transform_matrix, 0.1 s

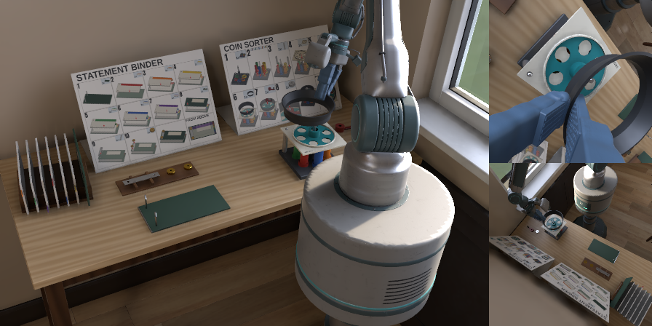R 500 -123 209, -19 34 -92, -47 79 39, 3. Base. Camera -825 689 1076, 74 -32 -59, -37 -93 3
matrix: -0.860 -0.472 -0.192 0.500 -0.510 0.791 0.339 -0.123 -0.009 0.390 -0.921 0.209; gripper: 0.003
base: 0.000 0.000 0.000

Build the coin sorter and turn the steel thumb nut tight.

matrix: -0.856 -0.475 -0.203 0.492 -0.517 0.788 0.334 -0.143 0.001 0.391 -0.920 0.178; gripper: 0.000
